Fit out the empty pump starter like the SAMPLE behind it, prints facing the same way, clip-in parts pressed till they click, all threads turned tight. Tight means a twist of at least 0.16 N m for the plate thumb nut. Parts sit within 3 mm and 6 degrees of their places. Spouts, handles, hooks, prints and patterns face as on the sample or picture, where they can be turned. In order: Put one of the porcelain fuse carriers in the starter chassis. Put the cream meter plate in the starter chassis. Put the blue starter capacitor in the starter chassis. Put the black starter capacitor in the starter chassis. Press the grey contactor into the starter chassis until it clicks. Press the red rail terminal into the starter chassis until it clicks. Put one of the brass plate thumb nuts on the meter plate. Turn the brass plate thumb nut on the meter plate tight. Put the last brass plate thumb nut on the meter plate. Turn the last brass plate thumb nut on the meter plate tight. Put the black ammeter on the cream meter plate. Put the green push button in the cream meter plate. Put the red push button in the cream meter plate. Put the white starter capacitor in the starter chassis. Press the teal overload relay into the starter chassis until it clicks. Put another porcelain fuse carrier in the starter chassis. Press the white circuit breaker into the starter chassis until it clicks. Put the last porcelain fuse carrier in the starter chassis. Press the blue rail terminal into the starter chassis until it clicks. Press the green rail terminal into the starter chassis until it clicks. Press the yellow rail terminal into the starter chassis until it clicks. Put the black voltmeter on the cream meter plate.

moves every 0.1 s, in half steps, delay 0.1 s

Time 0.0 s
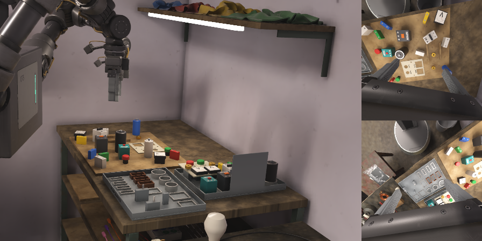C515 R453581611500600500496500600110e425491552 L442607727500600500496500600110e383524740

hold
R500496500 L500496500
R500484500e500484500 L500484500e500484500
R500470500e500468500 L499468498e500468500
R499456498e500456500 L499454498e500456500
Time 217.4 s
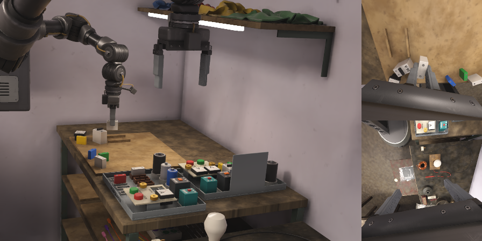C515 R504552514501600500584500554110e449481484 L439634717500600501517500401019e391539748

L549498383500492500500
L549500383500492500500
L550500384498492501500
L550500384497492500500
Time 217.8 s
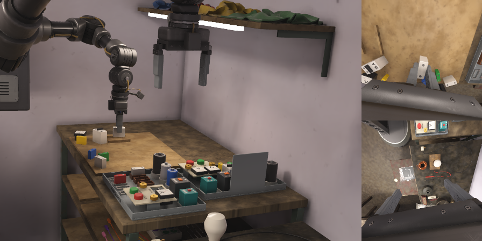C515 R504552514501600500584500554110e449480484 L449634693500600501523501403019e411540736

Re498500501 L550500384499492498500e586498415
Re498500501 L549498385499492498500e586482402
L549498383500492500500e583484397
L549498383500492500500e567500397
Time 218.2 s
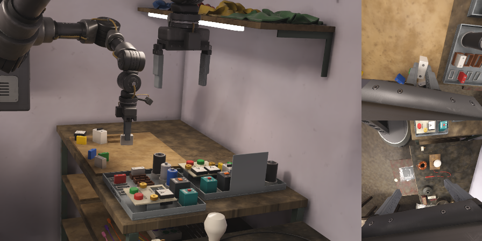C515 R504552514501600500584500554110e449480485 L458634673500600500528500404019e429540719

L549500383500492500500e560510394
L550502384499492498500e552508393
L549508385499492498500
L547524387500492500500
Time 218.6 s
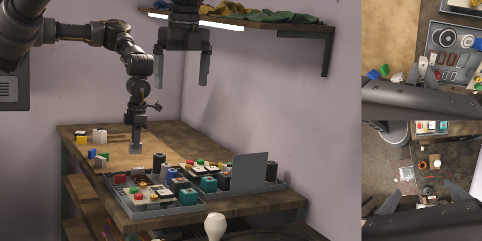C515 R504552514501600500584500554110e449480485 L470635646500600500534500406019e442540697

L546542388500492500500
L542556403502492499500
L533558427500494497500
L521544454
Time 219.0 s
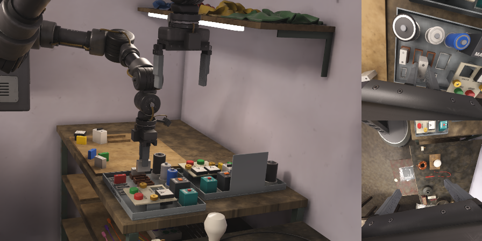C515 R504552513501600500584499554110e449480485 L478642626499600500539501408019e449547672

L510524480
L504508495
L500502500
hold
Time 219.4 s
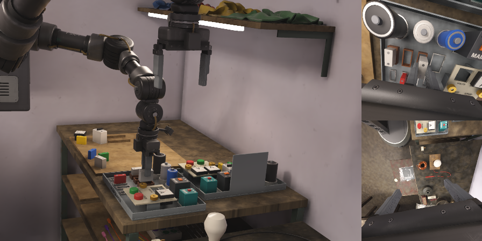C515 R504551514501600500584499554110e449480485 L481648620500600500540500408019e449552664

hold
hold
L500504503500498500500
L501508504
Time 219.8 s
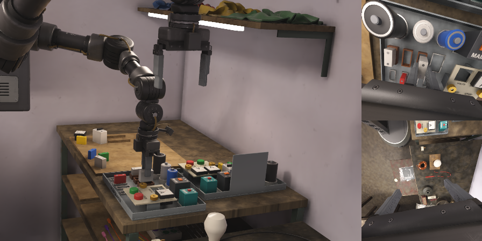C515 R504552513501600500584499554110e449480485 L481648620500600500540500408019e449552664

L501510504
L501508502
L500508500
L500510500
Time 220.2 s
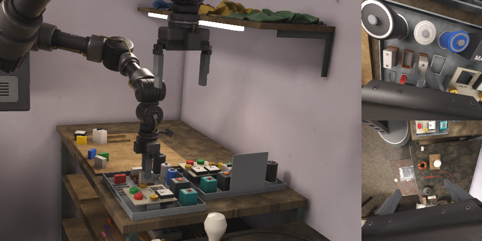C515 R504552514501600500584499554110e449480485 L481650620500600500541500409019e449554664

L500512500
L500516500
L500520500498500501500
L500524500
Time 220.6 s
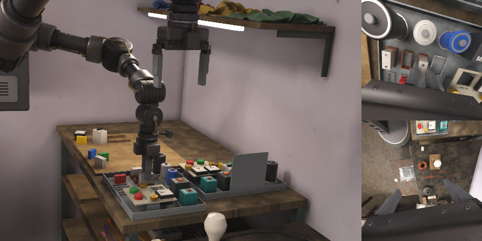C515 R503551514501600500584499554110e449480485 L481651620500600500541500409019e449555663

L500528500
L498532501
L498538501
L498544501
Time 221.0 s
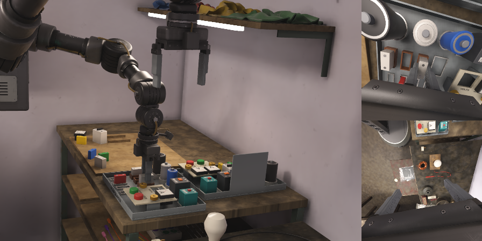C515 R503551513501600500584499554110e449480484 L481653620500600500541500409019e448556663

L500544503
L500544503
hold
hold
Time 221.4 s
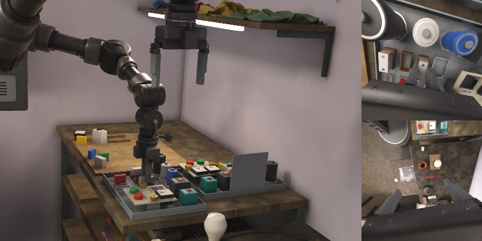C515 R502551513501600500584499554110e449480484 L481654620500600500541500409019e448557662

hold
hold
hold
L498526501
L500512500
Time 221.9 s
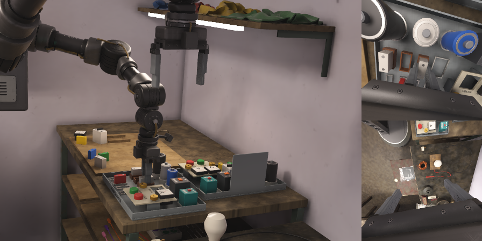C515 R503551513501600500584499554110e449481484 L481654620500600500541500409019e448557662

L500506500
L500502500500500503510
L500500500500500503508
hold
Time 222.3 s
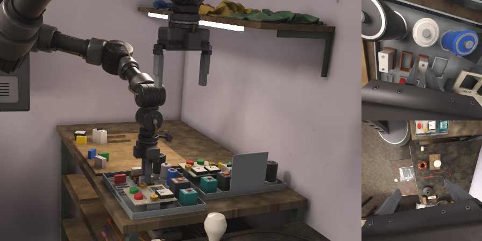C515 R504551514501600500584500554110e449481485 L481654620500600500541500409019e448557663

hold
L500500500500500500500
hold
L498496501
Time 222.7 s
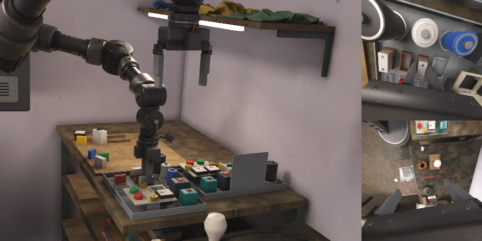C515 R504551513501600500584499554110e449480485 L482654620499600500541500409027e448557663

L500488503
L498478507
L487456522500498500500
L477436545502494499500
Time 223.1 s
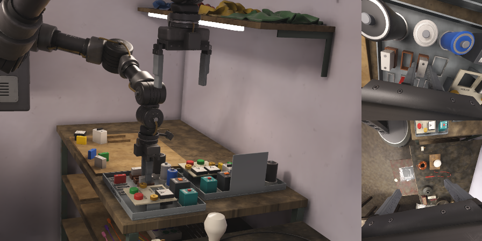C515 R504551513501600500584499554110e449480485 L481652621500600500541500409027e449555664

L462430579503492498500e494444598
L448438600503490498540e482450616
L440462616503488498540e475450616
L438484620503486498540e467460613
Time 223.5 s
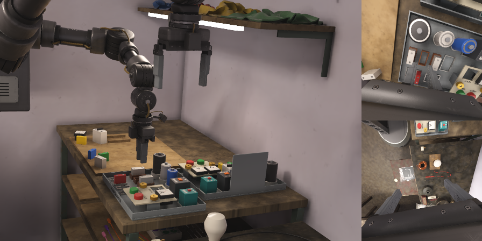C515 R504552513500600500584499554110e449481485 L476640631501600501544500410027e447545682

L437496623503486498531e457474613
L436500621503486498500e447488613
L437500623505486496500e441492607
L436502621505486496500e434496605
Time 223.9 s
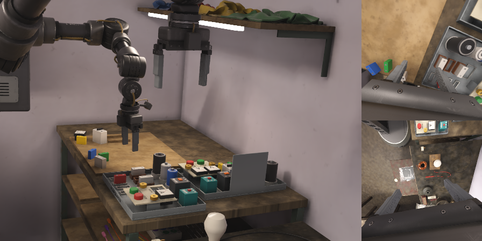C515 R504551513501600500584499554110e449480485 L462637658504600504554501416072e438539705

L438500620505488496500e426494598
L438500620503488498500e412492599
L438500620503488498500e404496595
L438500620504486495500e394502592
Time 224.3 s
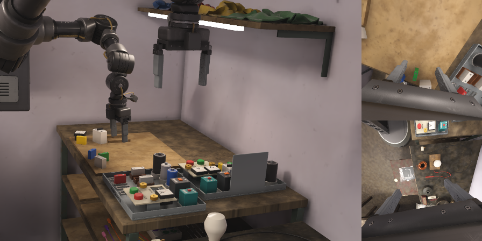C515 R504551514501600500584499554110e449481485 L449637683507600507561501421072e423538726

L439500619504486495500e384508585
L438502620505486496500e381506575
L439500619505488496500e378500564
L441498615504488495500e374498555
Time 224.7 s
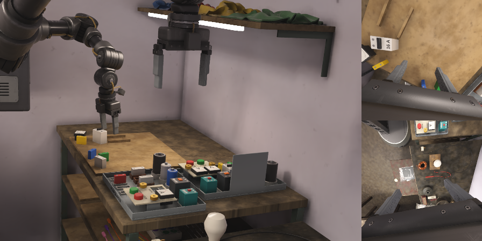C515 R504551514501600500584500554110e449480484 L436637707509599510569501427072e399539744

L446500601502488496500e385498540
L456500581502490496500e405502527
L473500553
L486500528502498499500
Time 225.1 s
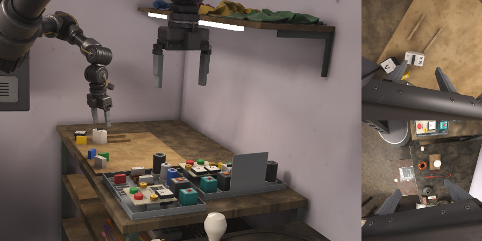C515 R504551514501600500584499554110e449480485 L427637726511599512574500432072e376539752

hold
hold
hold
hold
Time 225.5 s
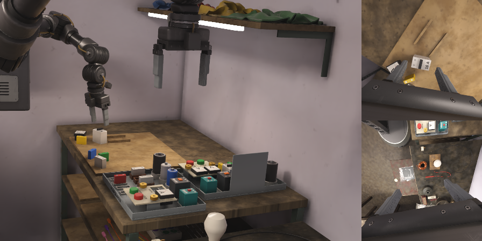C515 R504552514501600500584499554110e449480484 L424637732512598513575500433072e372539753

L498500501
L500504503
L500510503
L501526502
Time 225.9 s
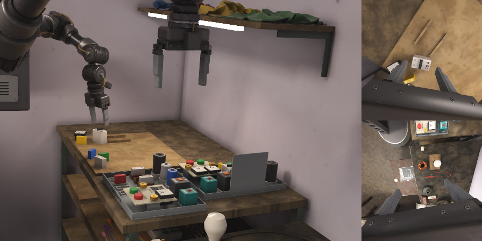C515 R504551514501600500584499554110e449480484 L424637732512598513575500433072e372539753

L500544500
L500552500
L498550501
L500536500
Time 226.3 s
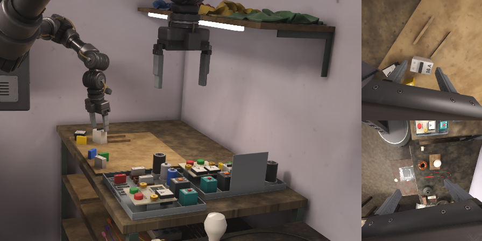C515 R504552514501600500584499554110e449480484 L424645732511598513575500434072e374543753

L499518498
L499506498500500500471
hold
hold
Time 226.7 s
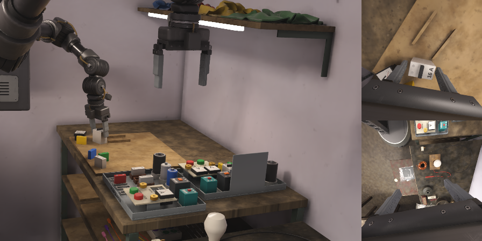C515 R504551514501600500584499554110e449480484 L424650732511598513575500433069e375545752

hold
hold
hold
L500496500
L500488500
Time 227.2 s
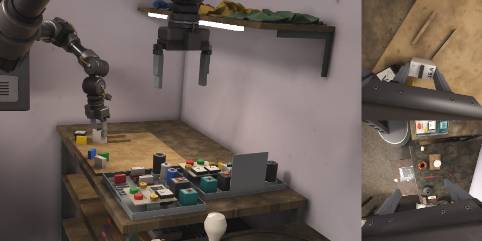C515 R504552514501600500584499554110e449480484 L424650732511598513575500433055e375546752

L502472499
L502452496
L508446481500508500500e506472498
L519456463500518503500e531474494
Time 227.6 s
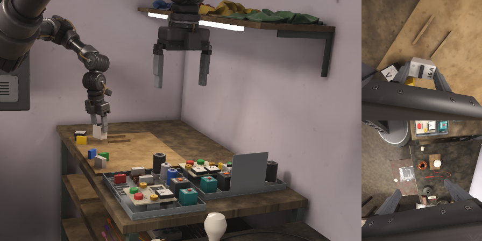C515 R504551514501600500584500554110e449480484 L424645732511598513575500433055e374543753

L533474437499530506500e562484486
L546490412498540507500e588494474
L556498392498548507500e609498462
L561500381499554506500e619502452
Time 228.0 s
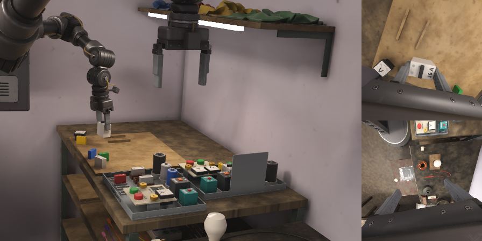C515 R504551514501600500584499554110e449480485 L431638717511599509557502418055e384540750

L558500381498554504500e612502443
L557500379498554504500e610502437
L558498384497554502500e599502428
L559498383497554502500e595502426
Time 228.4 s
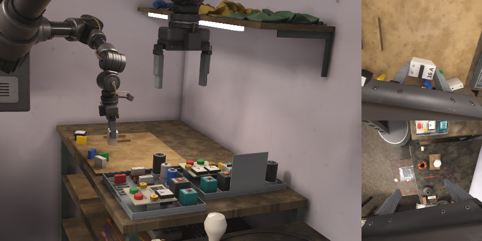C515 R504551514501600500584499554110e449481485 L444639693510599505522502402055e408540738

L561500381497556502500e590502420
L560498380497556502500e584502412
L560498380496556501500e574502412
L561498381496554498500e567502407
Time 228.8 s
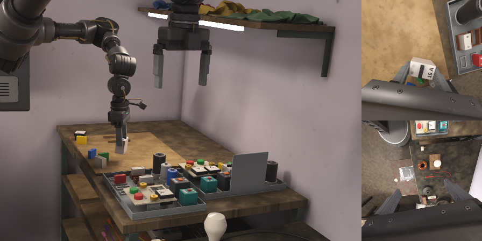C515 R504552514501600500584500554110e449481485 L456639669509600499483500401055e427541721

L560500380496554498500
L559498383496554498500
L559498383495556496500
L559498383496556495500
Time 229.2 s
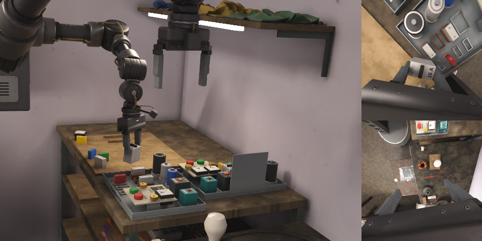C515 R504552514501600500584500554110e449480484 L468639645508599493447498415055e440541702

L559498383496554495500
L558498384495552494500
L554504392495550494500
L547512409497542492500
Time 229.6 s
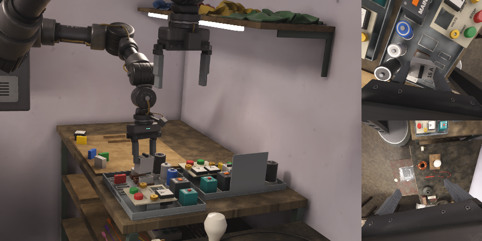C515 R504552514501600500584500554110e449480485 L479639624507599488422498438055e448542680

L535524433498532494500
L519538463498518497500
L508540484499508498500
L503528498
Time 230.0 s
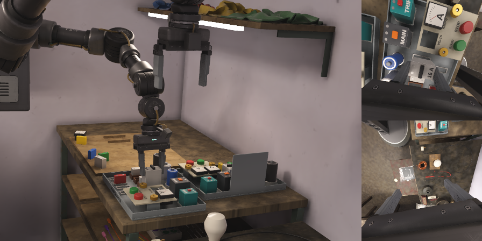C515 R504552513501600500584499554110e449480484 L487645609507599484409499459055e450546664

L500514503
hold
hold
hold
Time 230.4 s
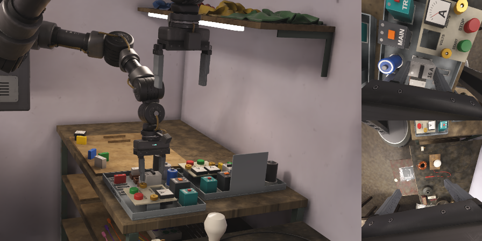C515 R504552514501600500584499554110e449480485 L487648609507598484409500459055e449549663

hold
hold
hold
L498498501
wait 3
L498502501
L498506501
L498510501
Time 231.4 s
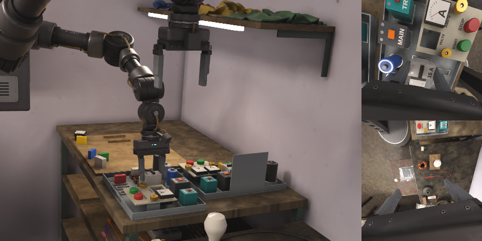C515 R504552514501600500584499554110e449480484 L487648609507599484409500459055e449549663

L500508500
L500508500
L498508501
L498514501
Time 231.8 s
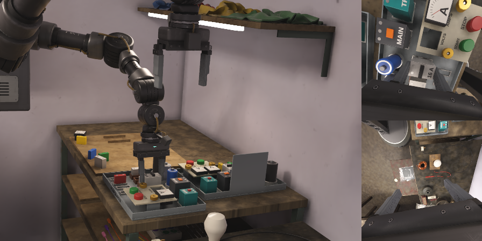C515 R504552514501600500584499554110e449480484 L487649609507599484409500459055e449550662

L498518501
L498522501
L498530501
L500538500501502502500
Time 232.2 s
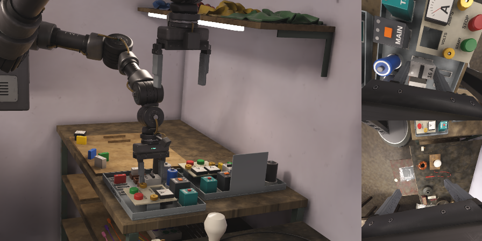C515 R503551514501600500584499554110e449480484 L486651609508598484409500459055e449552662

L498542501
hold
hold
hold
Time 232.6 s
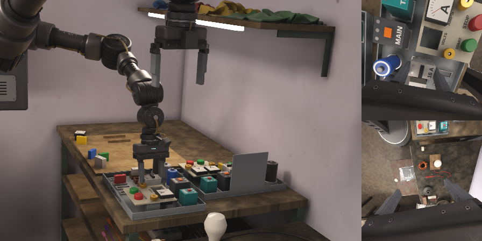C515 R502551514501600500584499554110e449480484 L487651609508598484409500459055e449552661

L500526503
L500510503
L500504503
L498502501501502502510
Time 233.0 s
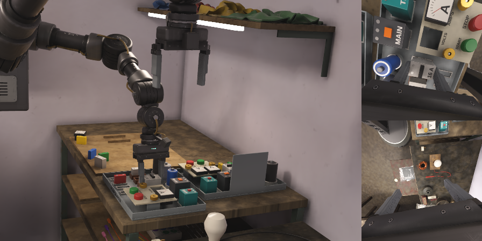C515 R503551513501600500584499554110e449481484 L487651609508598484409500459055e449552662

L498500501501502502508
hold
hold
hold
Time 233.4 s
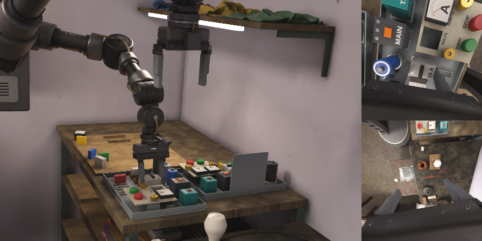C515 R504551514501600500584499554110e449480485 L487651609508598484409500459055e449552662

hold
hold
L500498500
L500494500
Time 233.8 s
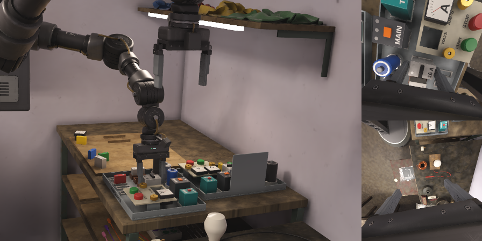C515 R504551514501600500584499554110e449480485 L486651609507599484408500460063e449551662

L500488500
L498482501
L498468501
L497458502500498500500
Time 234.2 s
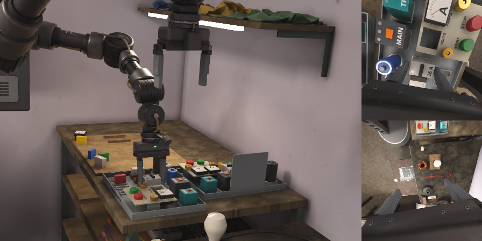C515 R504552514501600500584499554110e449480485 L487649609507599484408500460063e449550662

L488464511500496500500e503468520
L472482526501494502500e501474532
L450494550504488505500e495484556
L429500571506482505473
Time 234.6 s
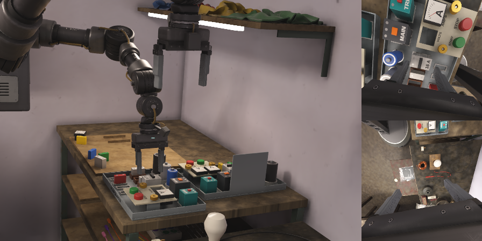C515 R504552513501600500584499554110e449481485 L484642611507599485409500458063e450544667

L412500586508478507500
L403500594508478507500
L398502597508476507500
L398504597508476507500
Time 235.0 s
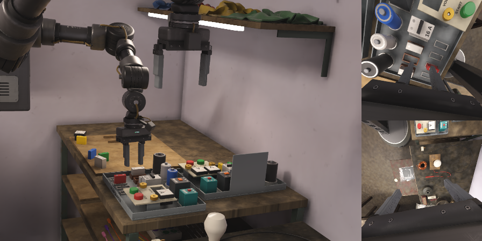C515 R504552514501600500584500554110e449480485 L467642627505599491416499445036e447542684

L398504597509474508500
L401504595509476508500e468494574
L413504584508478507500
L431504567507482502500
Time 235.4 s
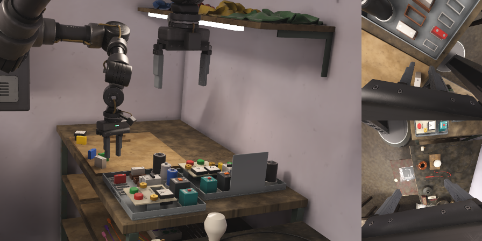C515 R504552514501600500584499554110e449480484 L447643647502600496427499431036e440542701

L454504545505488504500
L474502522
L490500507
L497500502
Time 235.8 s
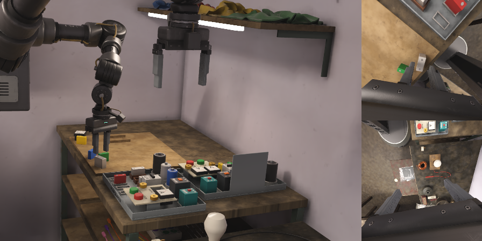C515 R504551514501600500584499554110e449480485 L437643657500600500434500425036e436542709

hold
hold
hold
L501506502
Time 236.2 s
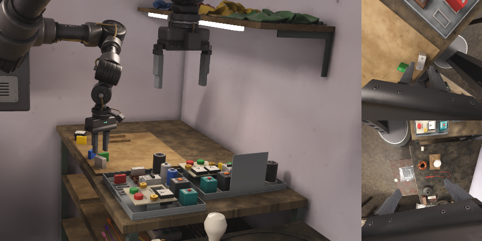C515 R504552514501600500584499554110e449480485 L436643657500600500434500425036e436542709

L502512503
L501526502
L500536500
L500538500
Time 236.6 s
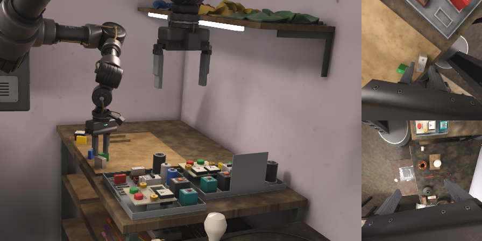C515 R504552514501600500584499554110e449480485 L436646658499600500433500425036e436545710

L498530501
L498520501502500499500
L500510500502500499472
hold
